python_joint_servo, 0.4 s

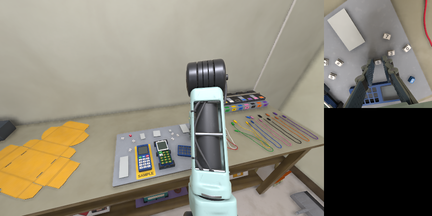R joints 14 40 -16 95 14 46 -20, 504 -233 39, 0 0 -100, -29 -96 0, 24. Torso joints 388. Base. Camera 6 113 660, 79 -21 -57, -25 -97 0
arm.servo_j([0.247, 0.699, -0.285, 1.665, 0.248, 0.811, -0.345])
arm.gripper.move(0.024)
torso.move(0.388)
base.move(0.000, 0.000, 0.000)

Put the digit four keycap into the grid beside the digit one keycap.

arm.servo_j([0.248, 0.703, -0.283, 1.666, 0.249, 0.805, -0.346])
arm.gripper.move(0.011)
